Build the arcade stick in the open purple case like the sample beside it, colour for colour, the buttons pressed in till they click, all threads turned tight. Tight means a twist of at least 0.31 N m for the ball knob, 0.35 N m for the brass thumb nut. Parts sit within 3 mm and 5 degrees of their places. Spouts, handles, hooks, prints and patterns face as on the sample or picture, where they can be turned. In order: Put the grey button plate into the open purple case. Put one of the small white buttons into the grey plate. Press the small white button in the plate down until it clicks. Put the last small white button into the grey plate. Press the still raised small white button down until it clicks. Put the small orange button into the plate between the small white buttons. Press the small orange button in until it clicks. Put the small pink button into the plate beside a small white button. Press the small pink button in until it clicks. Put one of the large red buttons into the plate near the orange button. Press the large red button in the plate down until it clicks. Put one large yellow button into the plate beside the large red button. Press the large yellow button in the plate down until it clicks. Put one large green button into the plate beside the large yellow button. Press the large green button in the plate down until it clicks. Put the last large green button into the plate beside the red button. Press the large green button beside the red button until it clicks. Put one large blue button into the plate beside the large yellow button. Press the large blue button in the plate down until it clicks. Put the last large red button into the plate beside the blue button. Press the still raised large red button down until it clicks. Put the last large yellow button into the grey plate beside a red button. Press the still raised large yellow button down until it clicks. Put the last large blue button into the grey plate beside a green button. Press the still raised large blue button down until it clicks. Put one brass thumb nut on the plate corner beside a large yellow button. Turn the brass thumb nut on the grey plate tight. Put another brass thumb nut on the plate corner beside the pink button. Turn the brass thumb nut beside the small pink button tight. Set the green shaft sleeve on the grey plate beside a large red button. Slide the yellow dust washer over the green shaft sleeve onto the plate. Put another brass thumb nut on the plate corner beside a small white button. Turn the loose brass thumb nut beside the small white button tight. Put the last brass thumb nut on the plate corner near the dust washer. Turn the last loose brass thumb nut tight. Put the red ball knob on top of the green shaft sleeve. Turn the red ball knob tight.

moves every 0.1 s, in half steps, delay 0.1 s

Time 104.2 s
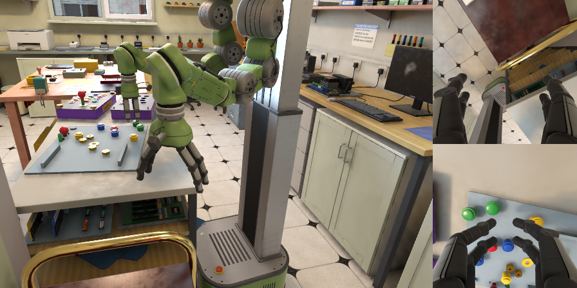C524 R415604538500600501535501406027t519478646i518522647m482522646r482478646e481563573 L476590398500600500405500531126t518574647i518426647m482426647r482574647e515549461

R523518421
R518516442498502499500
R511512470
R505508489
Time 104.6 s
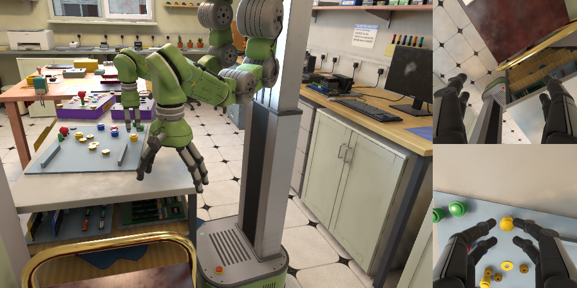C524 R420608522500600501533501406028t519478646i518522647m482522646r482478646e479566568 L476590398500600500405500531126t518574647i518426647m482426647r482574647e515549461

hold
hold
hold
hold
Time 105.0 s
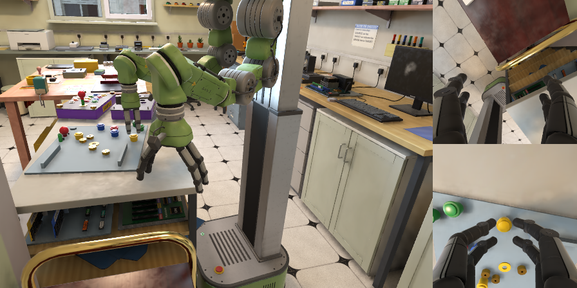C524 R420609522500600500533500406028t519478646i518522647m482522646r482478646e479567567 L476590398500600500405500531126t518574647i518426647m482426647r482574647e515549461

hold
R501500503
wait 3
R501508503
R501518503
R501526503
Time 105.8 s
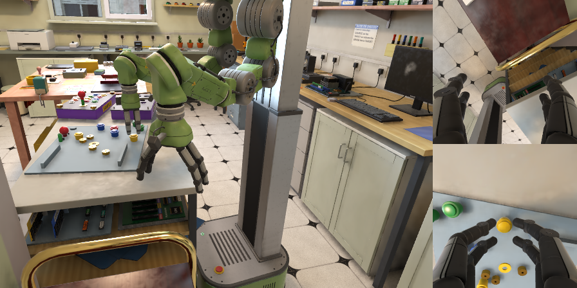C524 R420610522500600500533500406028t519478646i518522647m482522646r482478646e479567567 L476590398500600500405500531126t518574647i518426647m482426647r482574647e515549461

R501528503
R501528503
R501522503t500502500i500497500m500498500r500502500
R501514503t500508500i500491500m500492500r500508500
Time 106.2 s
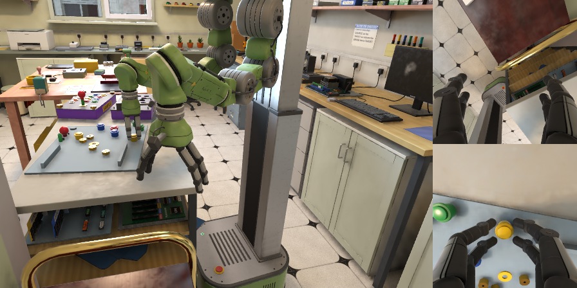C524 R420616522500600501533500406027t519478646i518522647m482522646r482478646e479570568 L476590398500600500405500531126t518574647i518426647m482426647r482574647e515549461

R501508503t500506500i500495500m500495500r500506500
R501504503t500504499i500493498m500494498r500506498
Rt500501500i500498500m500499500r500501500
Rt500504500i500496500m500496500r500504500
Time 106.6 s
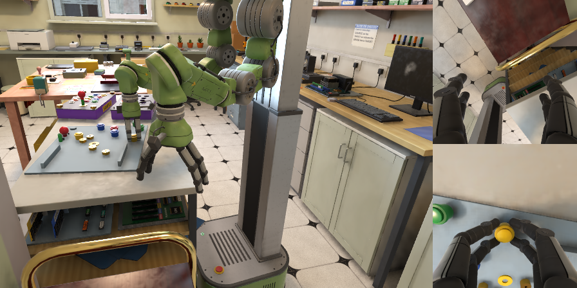C524 R420618522500600500533500406014t519485646i518514646m482515646r482484645e480571568 L476590398500600500405500531126t518574647i518426647m482426647r482574647e515549461

Rt500503501m500498501r500502501
Rt500504500m500496500r500504500
Rt500501499i500497499m500498499r500501499
R501496503t500505498i500492497m500493497r500507497
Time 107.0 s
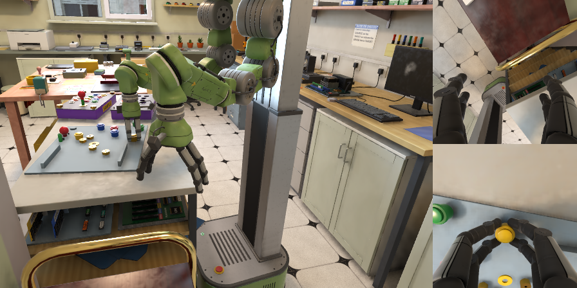C524 R420618522500600500533500406009t519488647i518512647m482513646r482487646e480571568 L476590398500600500405500531126t518574647i518426647m482426647r482574647e515549461

R500488511t500507497i500487495m500489496r500511496
R495478522t500508497i500488495m500489496r500511496
R488472543m500490496r500510496
R482472566t499506498i500490496m500490496r500510496
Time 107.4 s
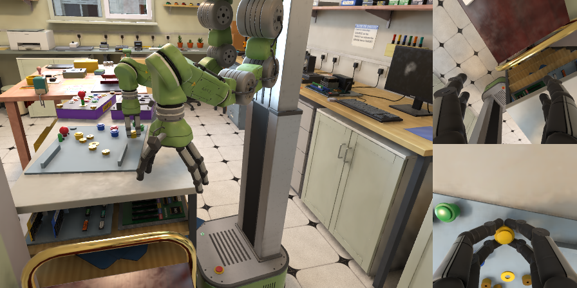C524 R419615525500600500533500406000t519491645i518507645m482509645r482490645e480570568 L476590398500600500405500531126t518574647i518426647m482426647r482574647e515549461

R474470591e506480527
R470468607
R468468615t500506497m500490496
R469470619
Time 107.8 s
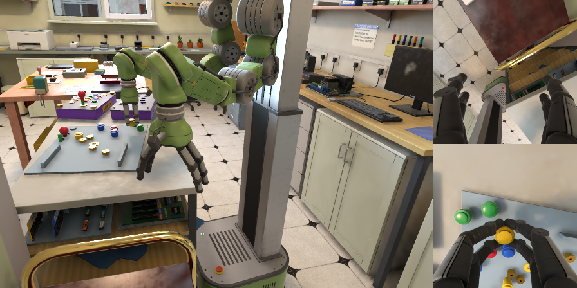C524 R413608543500600500533499406000t519491645i518506645m482509645r482490645e481566574 L476590398500600500405500531126t518574647i518426647m482426647r482574647e515549461

R469466619
R469466619502500501500
R470466620
R472468621
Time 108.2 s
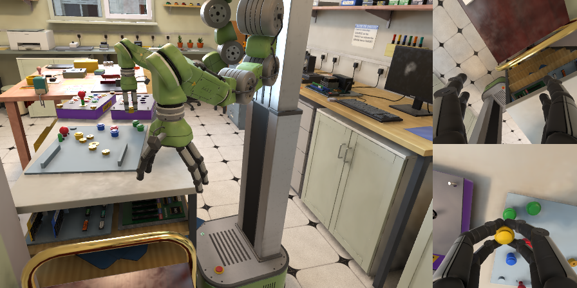C524 R406602567500600499533499406000t519492645i518506645m482509645r482490645e480562579 L476590398500600500405500531126t518574647i518426647m482426647r482574647e515549461

R474468622
R474468622
R474474622
R476488622
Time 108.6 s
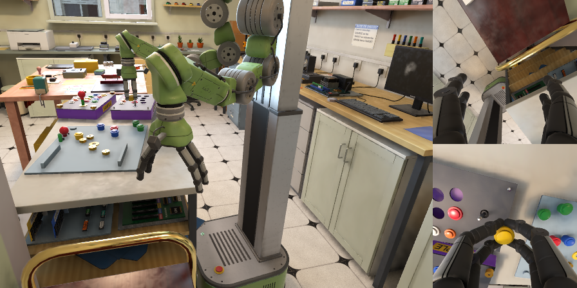C524 R401595592500600499533499406000t519492645i518506645m482508645r482491644e475556584 L476590398500600500405500531126t518574647i518426647m482426647r482574647e515549461

R478506623e466486538 Le498502499
R481522620
R485532607
R487534590
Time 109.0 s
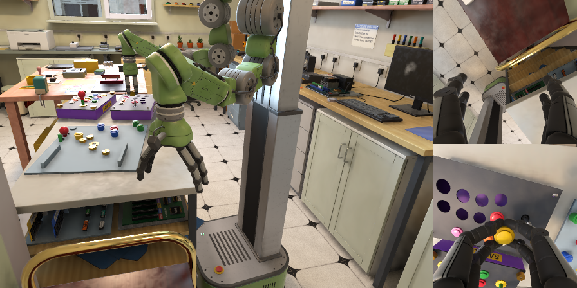C524 R396598617501600499533499406000t519492645i518506645m482508645r482491644e467553592 L476590398500600500405500531126t518574647i518426647m482426647r482574647e515549461

R490534565
R493530543
R498522521
R499512506
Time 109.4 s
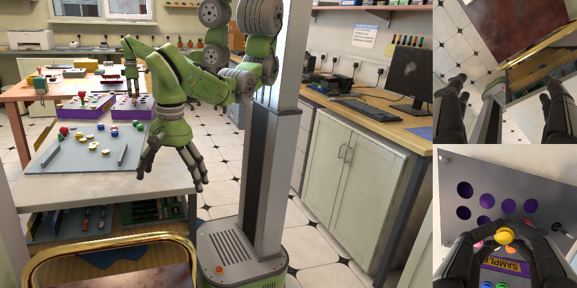C524 R394604629501600500533499406000t519492645i518506645m482508645r482491644e463555598 L476590399500600500405500531126t518574647i518426647m482426647r482574647e515549461

hold
R503500499
hold
hold
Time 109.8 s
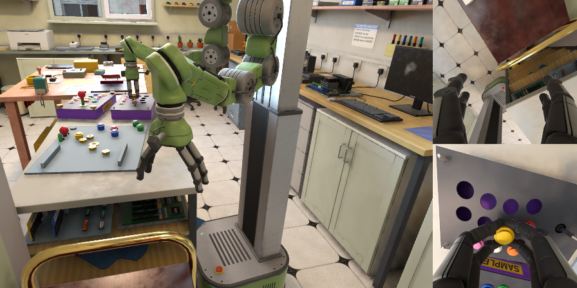C524 R394605629500600500533500406000t519492645i518506645m482508645r482491644e463556598 L476590398500600500405500531126t518574647i518426647m482426647r482574647e515549461

hold
hold
hold
R503498497
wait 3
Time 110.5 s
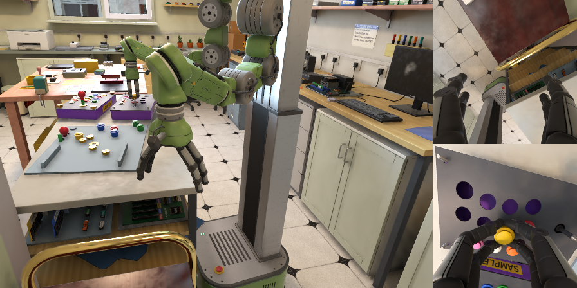C524 R394605629500600500533500406000t519492645i518506645m482508645r482491644e463556598 L476590399500600500405500531126t518574647i518426647m482426647r482574647e515549461

R503500499
R503502499
R503506499
R503508499t499505498i500492496
R503506499t499501499i500497498m500496498r500505498
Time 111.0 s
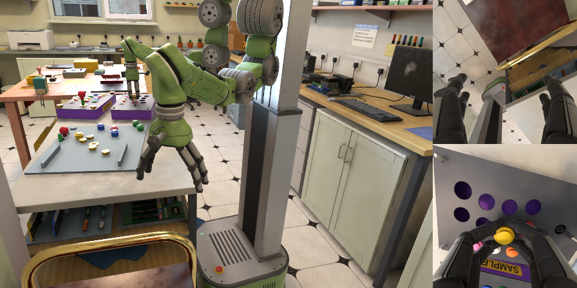C524 R394606629500600500533500406000t519492645i518506645m482508645r482491644e463557598 L476590399500600500405500531126t518574647i518426647m482426647r482574647e515549461

R502504501t499494501i500507501m500505501r500496501
Rt499489502i500513502m500512502r500490502
Rt499488502i500514502m500512502r500489502
Ri500513501m500512501r500490501
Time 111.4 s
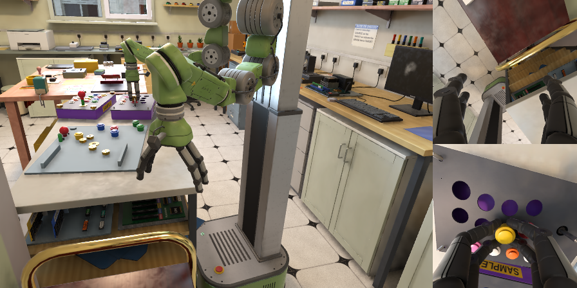C524 R394607629500600500533500406013t518485646i518513646m482514646r482486646e464557598 L476590399500600500405500531126t518574647i518426647m482426647r482574647e515549461

Rt500497500i500506500m500505500r500496500
Ri500501500m500501500r500499500
hold
R501498498e497510501
R498492499m500499500e493506501
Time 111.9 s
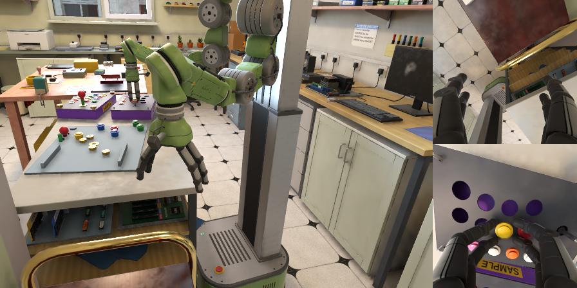C524 R394607629500600500533500406025t518480646i518521646m482521647r482480646e464557598 L476590399500600500405500531126t518574647i518426647m482426647r482574647e515549461

R494488498t500502500i500498500m500497500r500502500
R486484496t500504500i500496500m500495500r500504500
R483490495t500504500i500496500m500495500r500504500
R483492495t500504500i500496500m500495500r500504500
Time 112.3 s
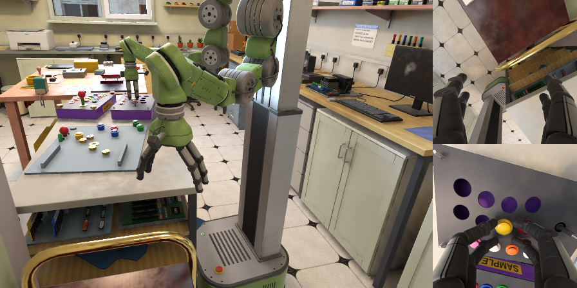C524 R392606628500600500533500406022t518481646i518519646m482518647r482481646e462557598 L476590398500600500405500531126t518574647i518426647m482426647r482574647e515550461

R489498495t500504500i500496500m500495500r500504500
R496502498t500504500i500496500r500504500
R500506500t500502500i500497499m500496499r500503499
R502512501t500505498i500492497m500491497r500508497
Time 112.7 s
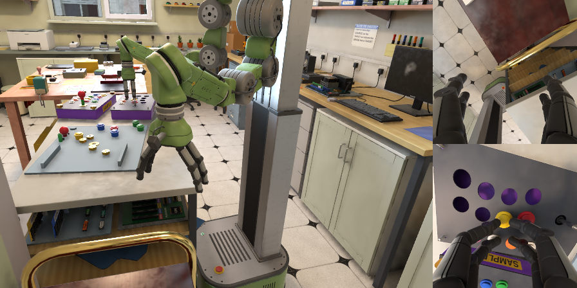C524 R390605627500600500533500406011t518487646i518514646m482512647r482486646e460557598 L476590398500600500405500531126t518574647i518426647m482426647r482574647e515550461

R502520501t500501500i500499500m500499500r500501500
R502526501t500503499i500494499m500496499r500504499
R504534502t500506498i500490497m500493497r500507498
R504540502t500508497i500487496m500490495r500510496
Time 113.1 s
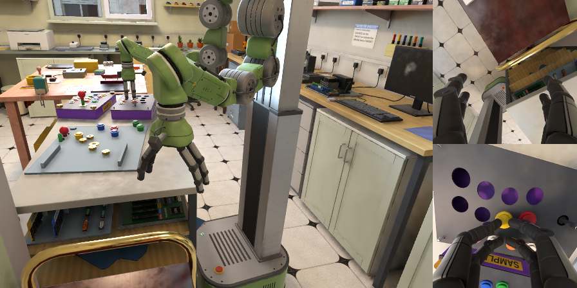C524 R389606627499600501533501406009t518488646i518513645m482508646r482490645e459557598 L477590398500600500405500531126t518574647i518426647m482426647r482574647e515550461

R504544502
R504544502
Rm500494497
hold
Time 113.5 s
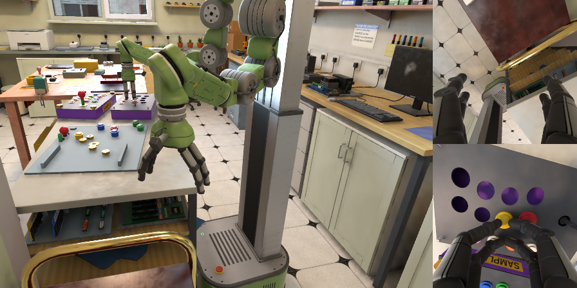C524 R389607627500600502533502406010t518488645i518514644m482505644r482493644e459557598 L477590398500600500405500531126t518574647i518426647m482426647r482574647e515550461

hold
R504528502
R502510496496502500500i500487497r500506497
R494492478497510501500t500504499i500492499m500499499r500501499
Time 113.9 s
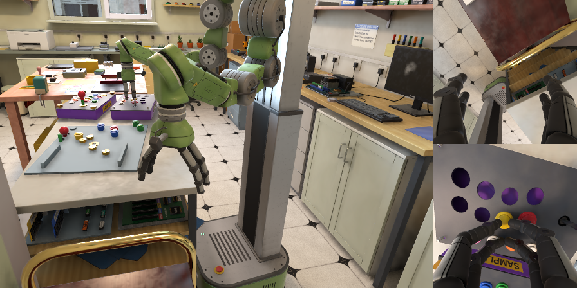C524 R389606627500600501533501406009t518488645i518513645m482505644r482493644e459557598 L477590398500600500405500531126t518574647i518426647m482426647r482574647e515550461

R486476452497520501500t500496500i500502500m500509501r500492501
R482474414497532501500t500493500i500511502m500516503r500486503
R487482388499542502500t500491501i500514503m500515503r500486503
R502492373501548503500
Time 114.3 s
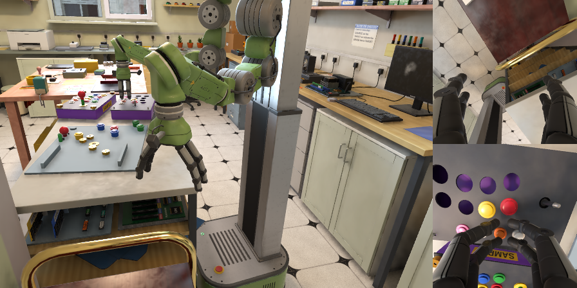C524 R386603616501600500517500401017t518482646i518515645m482515646r482485646e458557595 L476589399500600500405500531126t518574647i518426647m482426647r482574647e515550461

R518496371499548502500r500496500
R536502376498546499500m500502500
R550508384498544499500
R565514393498540499500
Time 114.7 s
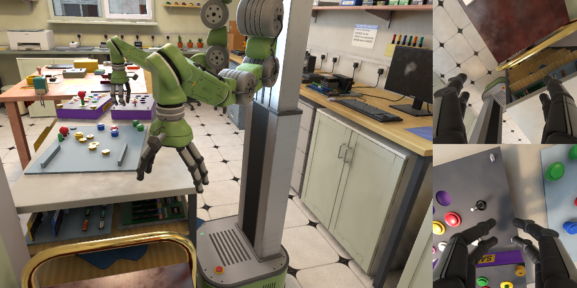C524 R391603589500600501483501401028t519478647i518521647m482522647r482479647e463561585 L476590398500600500405500531126t518574647i518426647m482426647r482574647e515550461

R575518402498536499500
R576516415498530499500
R569514430498524499500
R556514446498518499500
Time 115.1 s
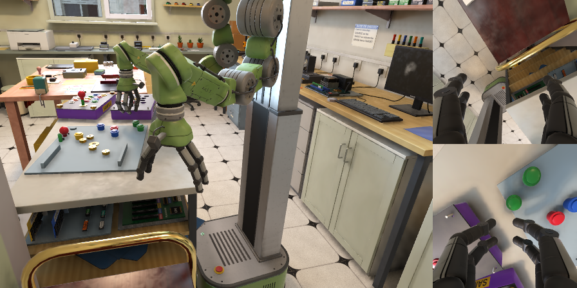C524 R405606570500600501460501408028t519478647i518521647m482522647r482478646e476567580 L476590398500600500405500531126t518574647i518426647m482426647r482574647e515550461

R540514463498514499500
R522512479
R509510493
hold
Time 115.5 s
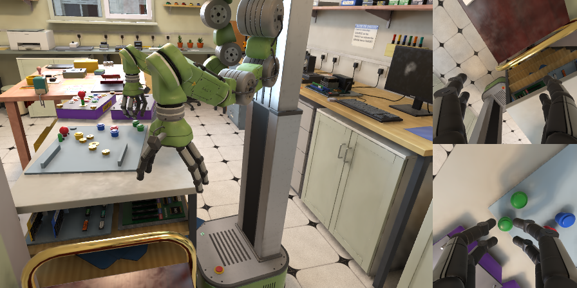C524 R412608563500600500452500412028t519478647i518521647m482522647r482478646e483571579 L476590398500600500405500531126t518574647i518426647m482426647r482574647e515550461

hold
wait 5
R501500503
hold
hold
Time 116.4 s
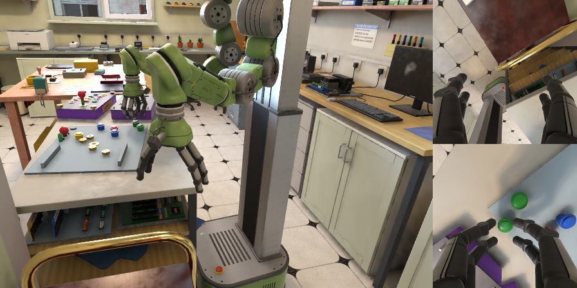C524 R412609563500600500453500412028t519478647i518521647m482522647r482478646e483571579 L476590398500600500405500531126t518574647i518426647m482426647r482574647e515550461

hold
R502508501
R502518501
R502526501e502508501
R501528503e506506502
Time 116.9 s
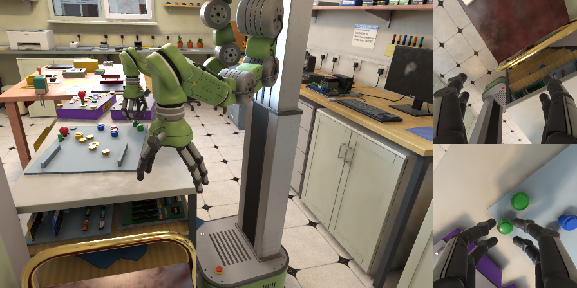C524 R412611563500600500453500412028t519478647i518521647m482522647r482478646e484572579 L476590398500600500405500531126t518574647i518426647m482426647r482574647e515550461

R501528503
R501522503t500504500i500497500m500497500r500502500
R502514501t500509500i500491500m500491500r500508500
R502508501t500502499i500497499m500498499r500502499
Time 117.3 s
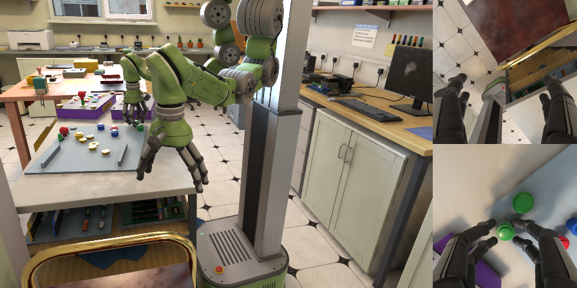C524 R412617563500600500452500412025t519480647i518520647m482521647r482479646e485574579 L476590398500600500405500531126t518574647i518426647m482426647r482574647e515550461

Rt500506498i500492498m500492498r500508498
R501500503t500504500i500496500m500496500r500503500
Rt500504501
Rt500503501i500497501m500497501r500502501
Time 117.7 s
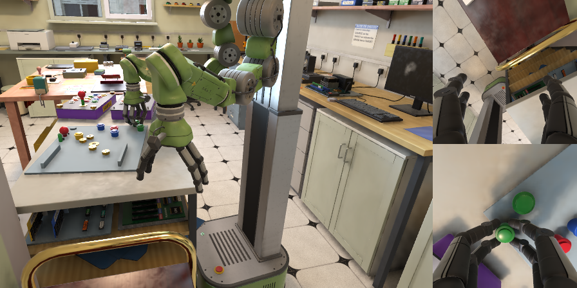C524 R412618563500600500453500412011t519486646i518513646m482514646r482485646e485574579 L476590398500600500405500531126t518574647i518426647m482426647r482574647e515550461

Rt500501500i500499500m500499500r500501500
Rt500504498i500494498m500495498r500505498
R501498503t500507497i500490496m500490496r500509497
R498486506t500509496i500487494m500487494r500512495
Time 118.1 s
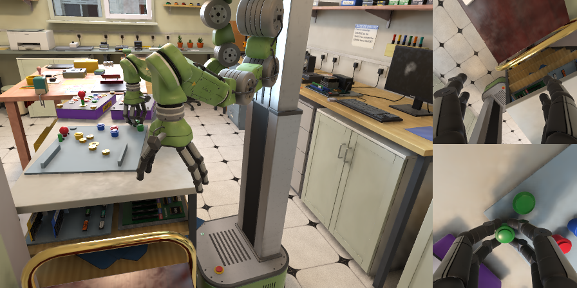C524 R412618563500600500453500412006t519489646i518511646m482512646r482487646e485574579 L476590398500600500405500531126t518574647i518426647m482426647r482574647e515550461

R493472512i500490495m500489495
R477462527500496500500t500507498i500492497m500489496r500511496
R462460547500490500500
R445456568500486500500
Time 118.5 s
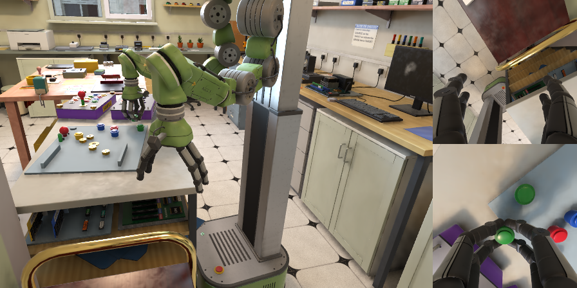C524 R408611568500600500455500411000t519492645i518507645m482509645r482490645e480571579 L476590398500600500405500531126t518574647i518426647m482426647r482574647e515550461

R435458585500482500500i500490496
R430460596500480500500t499504498i500493497m500492497r500507497
R434468604502478501500t499503499i500495498m500494498r500505498
R442478610502476501500t499501499i500497499m500496499r500503499
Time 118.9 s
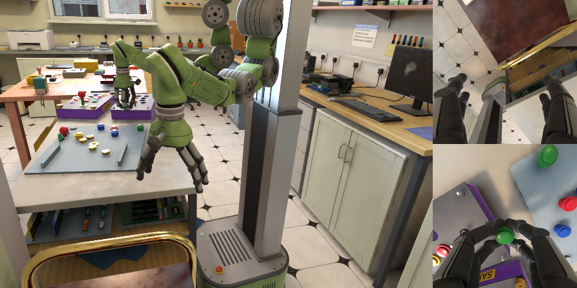C524 R395604584501600500466500406000t519492645i518507645m482509645r482490645e470565582 L476590398500600500405500531126t518574647i518426647m482426647r482574647e515550461

R452488617502474501500t500501500i500498500m500497499r500502500
R468494621501472503500t500501500i500499500m500498499r500501500
R481498625501470503500t500501500
R500500626502470501500t499500500i500499500m500499500r500501500
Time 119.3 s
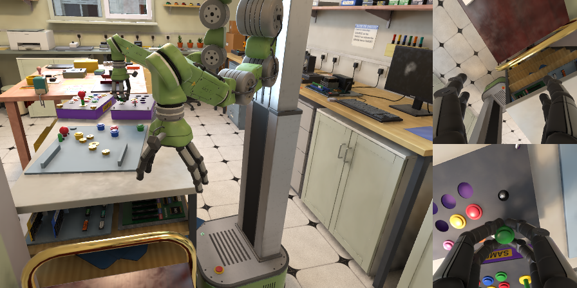C524 R386602608500600500485500401001t519491646i518508646m482510646r482489646e459559590 L476590398500600500405500531126t518574647i518426647m482426647r482574647e515550461

R516500624502470501500i500499500
R530502608502472501500i500501500m500499500
R536504589502476501500r500501500
R533510564502482501500
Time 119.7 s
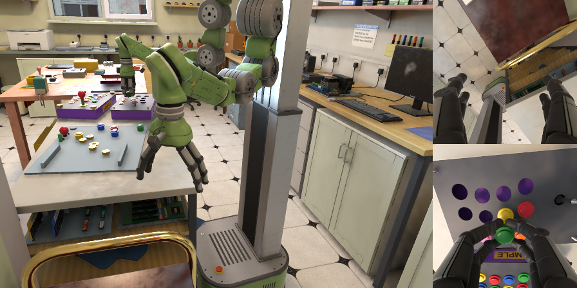C524 R389602632500600500505500400002t519490646i518509646m482510646r482489646e457556600 L476590399500600500405500531126t518574647i518426647m482426647r482574647e515550461

R525516543502488501500r500500499
R513516521m500499500
R505510509500498500500
hold
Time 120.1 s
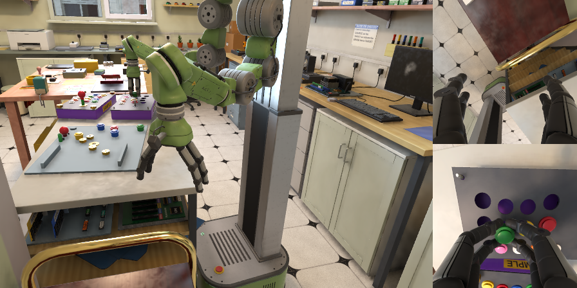C524 R393605640500600500513500401003t519490646i518509646m482510646r482489646e459557603 L476590399500600500405500531126t518574647i518426647m482426647r482574647e515550461

R501500498r500500501
R501498498502500501500
R503498499m500499499
hold
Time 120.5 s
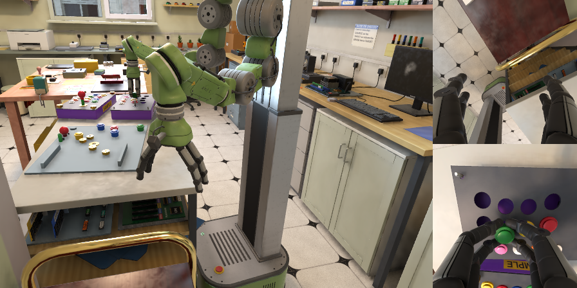C524 R393606640500600500513500401003t519490646i518509646m482511647r482488647e459557603 L476590399500600500405500531126t518574647i518426647m482426647r482574647e515550461

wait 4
R503498499
hold
hold
hold
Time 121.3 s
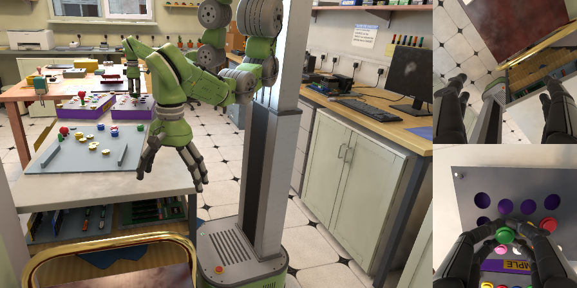C524 R393606639500600501513500401003t519490646i518509646m482511646r482488647e460557603 L476590399500600500405500531126t518574647i518426647m482426647r482574647e515550461

R501500498
hold
R501504498
R502506501
R502508501m500499500
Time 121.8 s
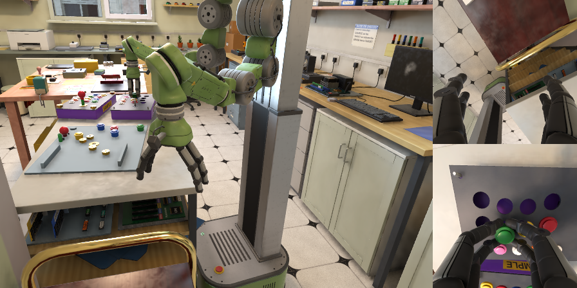C524 R393606639500600501513500401003t519490646i518509646m482511646r482488647e460558603 L476590399500600500405500531126t518574647i518426647m482426647r482574647e515550461

Rt500499500m500501500r500499500
R503502499t500498500i500502500m500502500r500498500
Rt500497500i500503500m500502500r500497500
Rt500497500i500504500m500503500r500497500
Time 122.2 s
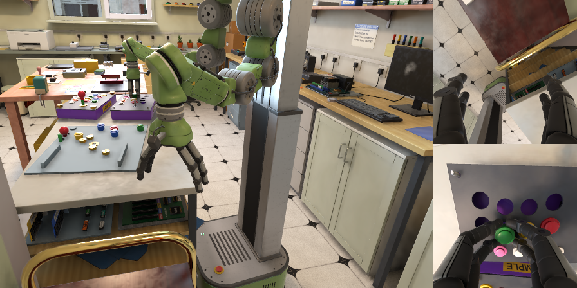C524 R393607639500600500513500401004t519489646i518509646m482512646r482487647e460558603 L476590399500600500405500531126t518574647i518426647m482426647r482574647e515550461

Rt500494500i500507500m500506500r500494500
Rt500493500i500510501m500509500r500494500
Rt500494500i500507501m500506500
Rm500503500r500498500
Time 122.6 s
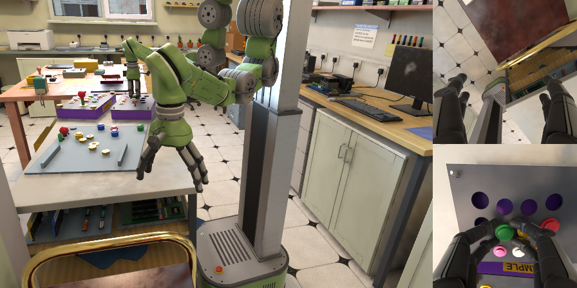C524 R393607639500600500513500401019t519482646i518517646m482519646r482481647e460558603 L476590399500600500405500531126t518574647i518426647m482426647r482574647e515550461

hold
Rt500497500i500503500m500502500r500498500
hold
Rt500498500
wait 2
